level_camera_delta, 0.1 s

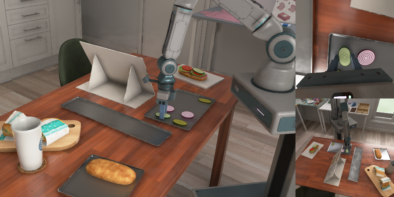R 104 701 1251, 0 100 0, 27 0 96, 38. Base. Camera 717, 2 45 89, 100 -5 0

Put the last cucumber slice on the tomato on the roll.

R500500500500500500497 B500500500
